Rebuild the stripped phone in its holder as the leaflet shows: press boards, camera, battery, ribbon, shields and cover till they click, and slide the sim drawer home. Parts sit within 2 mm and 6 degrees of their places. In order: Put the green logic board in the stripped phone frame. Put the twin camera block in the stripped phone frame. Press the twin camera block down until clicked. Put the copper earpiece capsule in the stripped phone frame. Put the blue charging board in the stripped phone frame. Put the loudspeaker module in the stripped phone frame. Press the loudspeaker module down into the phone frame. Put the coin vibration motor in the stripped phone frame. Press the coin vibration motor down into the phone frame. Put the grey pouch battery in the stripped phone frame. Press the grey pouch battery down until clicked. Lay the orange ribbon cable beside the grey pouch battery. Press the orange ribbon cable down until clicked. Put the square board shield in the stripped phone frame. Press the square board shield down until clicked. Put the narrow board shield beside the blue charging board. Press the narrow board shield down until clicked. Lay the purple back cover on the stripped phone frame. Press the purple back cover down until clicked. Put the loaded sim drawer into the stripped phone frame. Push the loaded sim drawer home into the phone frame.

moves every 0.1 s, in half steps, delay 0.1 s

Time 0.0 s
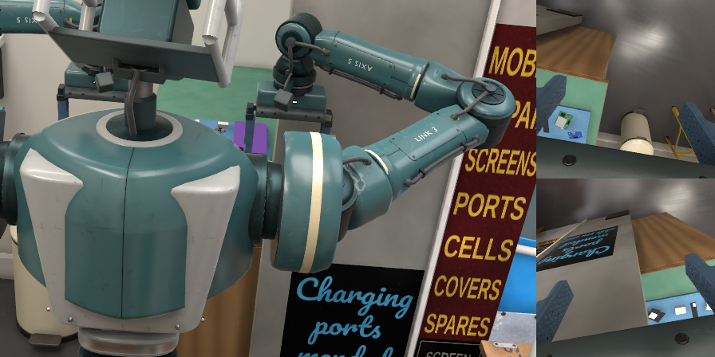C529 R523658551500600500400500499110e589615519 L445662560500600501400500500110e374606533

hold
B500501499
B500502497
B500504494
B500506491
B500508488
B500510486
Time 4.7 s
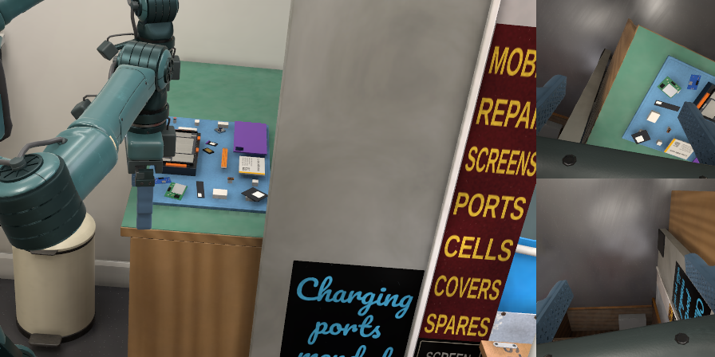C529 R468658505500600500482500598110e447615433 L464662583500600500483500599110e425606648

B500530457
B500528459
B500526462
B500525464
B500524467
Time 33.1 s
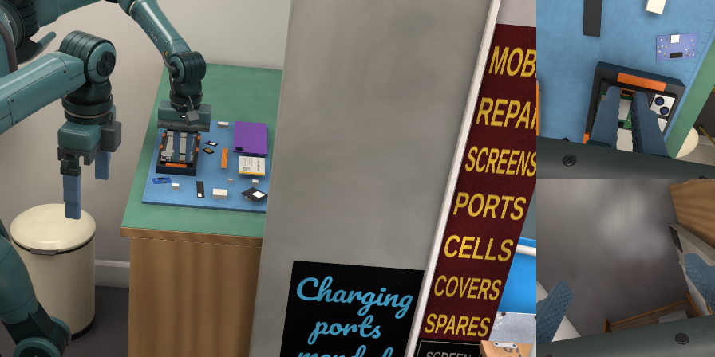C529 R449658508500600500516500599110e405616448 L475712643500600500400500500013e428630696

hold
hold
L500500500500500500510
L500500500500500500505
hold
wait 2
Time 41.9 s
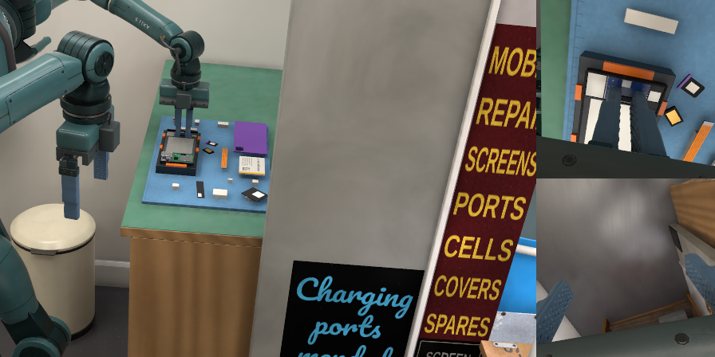C529 R448658507500600500516500599110e405616448 L473713674502600500600498499011e407634704

hold
L500512500
L500502500499500501506
hold
L500502500
hold
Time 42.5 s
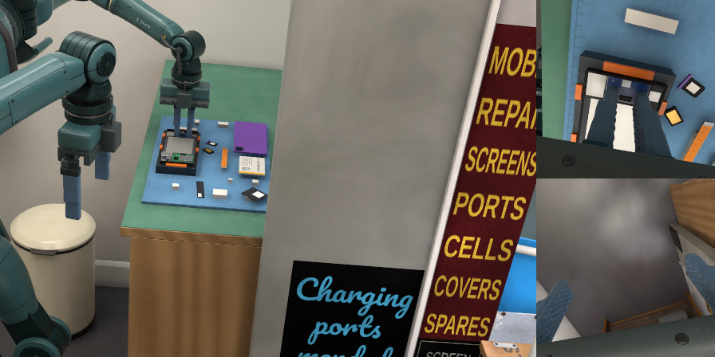C529 R449658508500600500517500599110e405616448 L473713674501600499600499499017e407634704

L500498500501502499500
L501480499501510499500
L506462497500522500500
L514468495500550500500
L520488493500578500503
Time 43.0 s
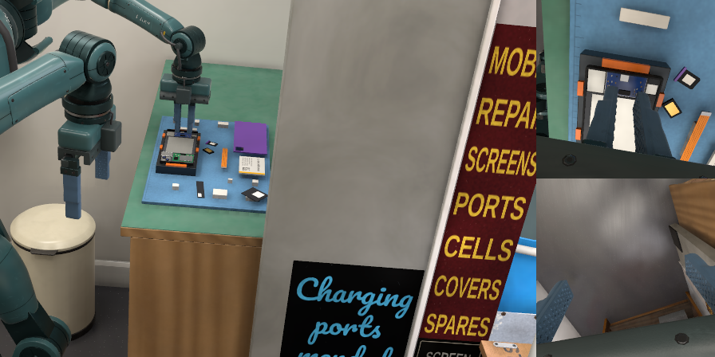C529 R449658508500600500516500599110e405616448 L474709674501600499600499491017e406634704

L523500490500594500500
L525500489500600500504
L525498489500602500500
L525500491501600499500
L525502491501600499500
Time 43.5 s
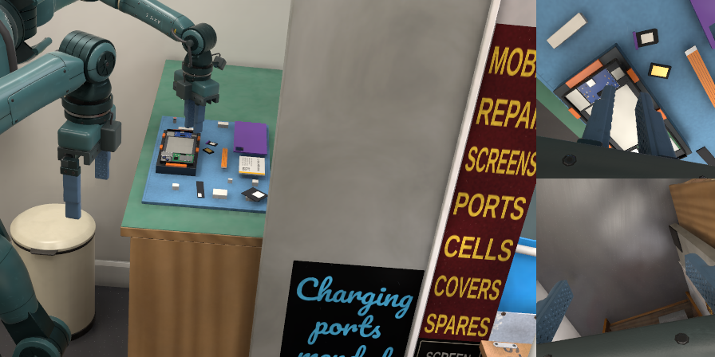C529 R449658508500600500516500599110e405616448 L480707671500600499559499419022e413634702

L525500489500600500503
L525498489499602499500e526494493
L523500490499600499500e526494493
L525500491501596499500e525496491
L522502491501586499500e523500490
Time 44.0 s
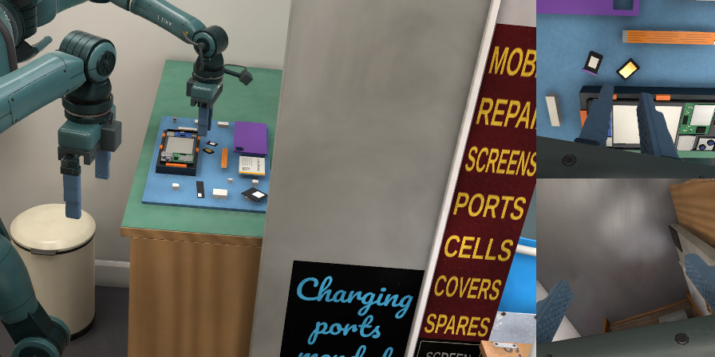C529 R449658508500600500516500599110e405615448 L486707669501600499471499404025e419633700

L516510494500562500500
L507522496500536500500
L504518499500516500500
hold
hold
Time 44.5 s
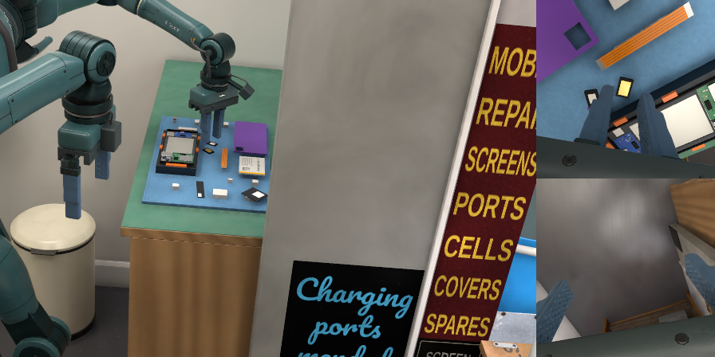C529 R449658508500600500516500599110e405615448 L490710667501600500429500430025e424634698

hold
hold
L499518499
L499536499
L500540500
L501532501
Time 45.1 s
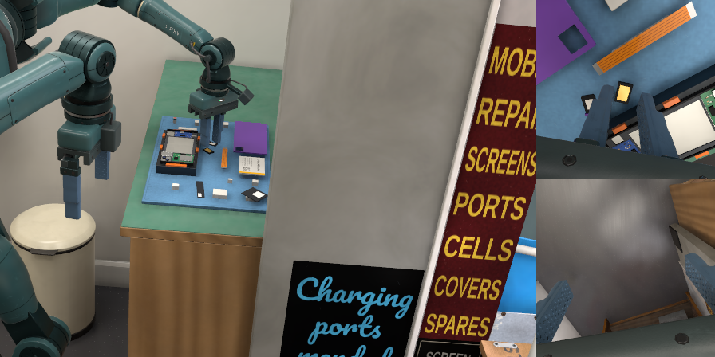C529 R449658508500600500516500599110e405615448 L490714667501600499429500430025e425634698

L500520500
hold
hold
hold
hold
L500500500500500500485
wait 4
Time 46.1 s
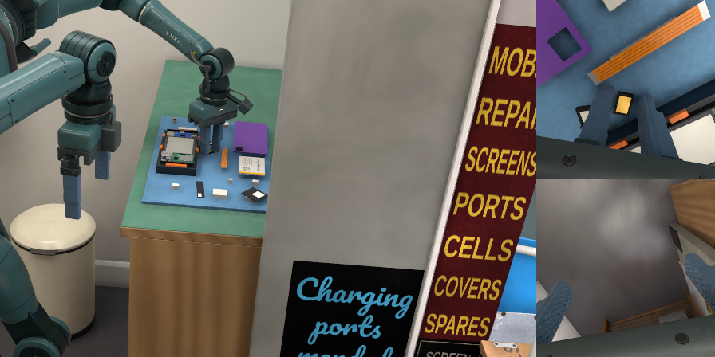C529 R449658508500600500516500599110e405615448 L490718667501600499429500430025e426635697

hold
hold
hold
L500488500
L500470500
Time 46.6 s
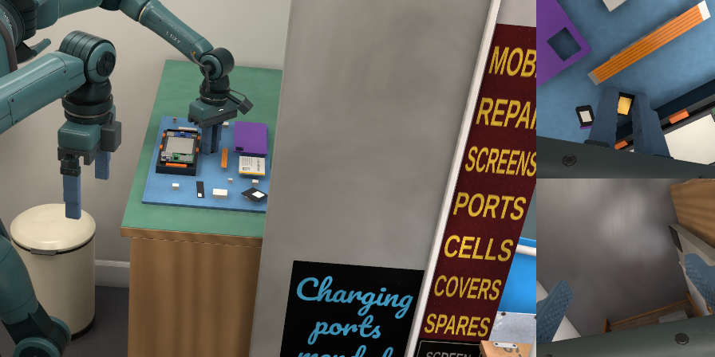C529 R449658508500600500516500599110e405615448 L490718667501600499429500430015e426635697

L490454504500510500500
L471446510500526500500
L448456517500548500500
L424478523499570501500
L415496525499580501500
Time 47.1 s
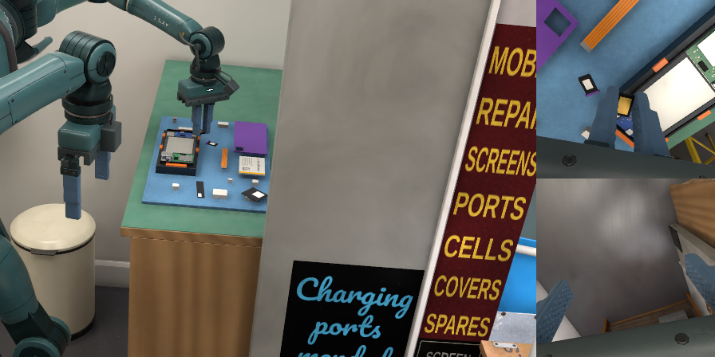C529 R449658508500600500516500599110e405615448 L482707670501600500413501451015e417634701

L418504525500576500500
L437510519501558501500
L466522510500532503500
L488524505499512501500
L499512501
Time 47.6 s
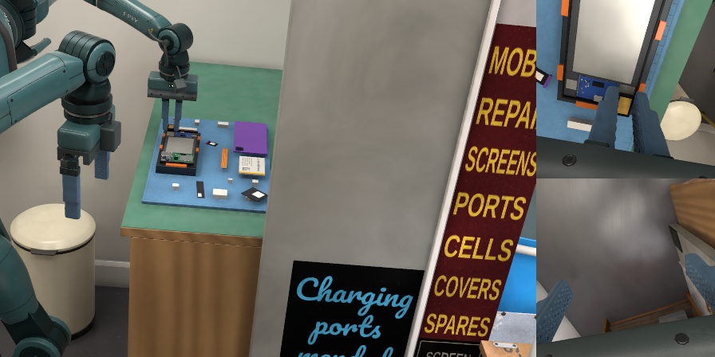C529 R449658508500600500517500599110e405616448 L466710675500600499400500500015e400633705

L500502500500500500500
hold
hold
L500500500
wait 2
L500502497
L500506497501498499500
L500506497
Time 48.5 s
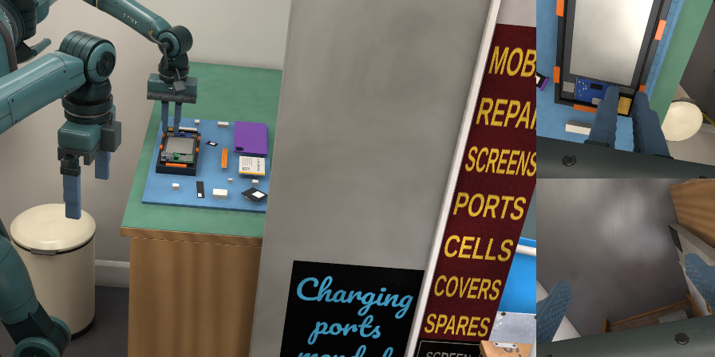C529 R449658508500600500516500599110e405615448 L466711674500600499400500500015e400633705

L499504499500500500500
L500502500
hold
hold
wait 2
L500500500500500500510
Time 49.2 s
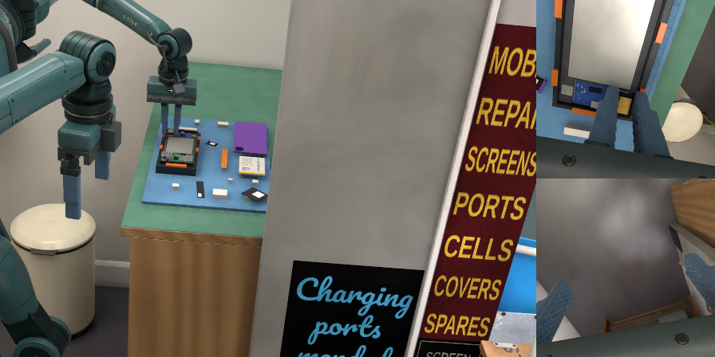C529 R449658508500600500516500599110e405615448 L466712674501600500400501500015e400633705

L500500500500500500505
hold
hold
L500498500
hold
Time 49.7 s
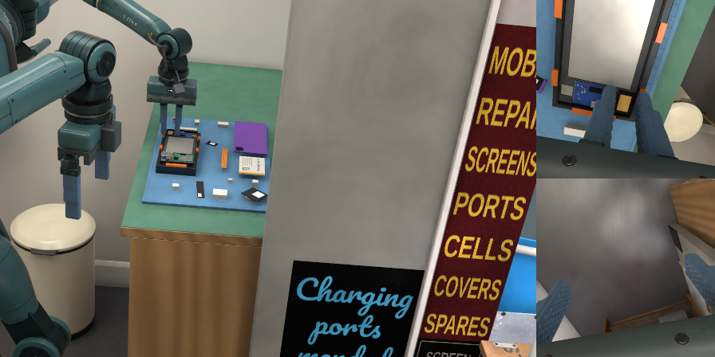C529 R449658508500600500516500599110e405615448 L466712674501600500400501500020e400633705

L500498500500500500480
hold
hold
hold
L503500503
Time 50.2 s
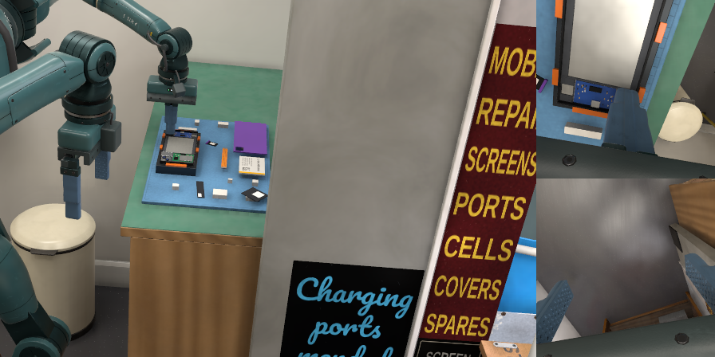C529 R449658508500600500516500599110e405615448 L466711674501600500400501500000e400633705

L505500509
L507502510500502500500
L503508506
L501510501
hold
